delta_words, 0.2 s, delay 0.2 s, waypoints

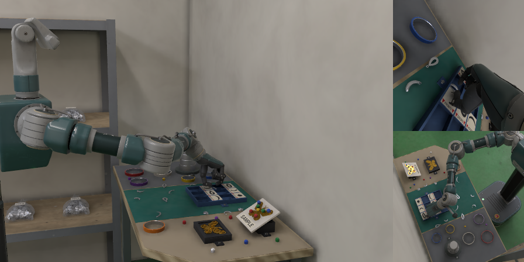R 78 555 1522, 14 96 -26, 89 -1 46, 8, tips 18 30 106, 18 61 108, 6 45 65, -10 43 57, -22 41 52. Base. Camera 573, 0 22 98, 100 -1 0

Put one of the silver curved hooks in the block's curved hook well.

R left 22 up 19 near 2 tipaway 16 cw 1 tipright 6 open 10t500494501i499507500m500499509r500497506l500499503 B500500500
